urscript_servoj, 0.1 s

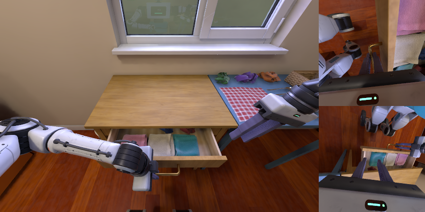R joints 126 82 -120 123 -68 80 -141, 346 -281 942, 0 33 -94, 0 94 33, 42. L joints 66 29 -102 127 52 -72 12, 279 16 738, 7 -25 -97, 100 -1 8, 12. Torso joints 317. Base. Head 0 45. Camera 151 0 1289, 71 0 -71, 0 -100 0
servoj([2.2023, 1.4282, -2.0893, 2.1517, -1.1810, 1.3954, -2.4532]) # right
rq_move(171) # right
servoj([1.1504, 0.5139, -1.7729, 2.2225, 0.9041, -1.2500, 0.2040]) # left
rq_move(232) # left
set_torso([0.317])
set_base([0.000, 0.000, 0.0000])
set_head([-0.0008, 0.7855])

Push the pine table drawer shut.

servoj([2.2011, 1.4263, -2.0902, 2.1480, -1.1800, 1.3947, -2.4560]) # right
servoj([1.1600, 0.5171, -1.7733, 2.1883, 0.8438, -1.2295, 0.1719]) # left
rq_move(240) # left
